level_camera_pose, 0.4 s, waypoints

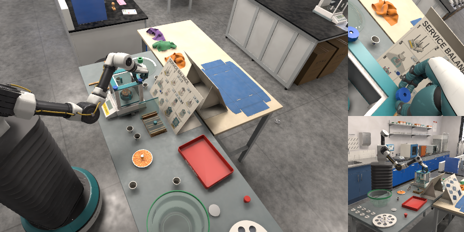R -148 875 1004, 0 100 0, 69 0 72, 19, tips 15 31 124, 24 65 125, 6 64 125, -10 40 64, -21 39 58. Base. Camera 1123, 5 76 64, 100 -6 0
R463719501500600500569500572019t500500500i500500500m500500500r500500500l500500500 B500500500

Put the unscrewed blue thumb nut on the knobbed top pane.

R464713500500600501571499571004t500511497i499494498m499494497r500500495l501500497
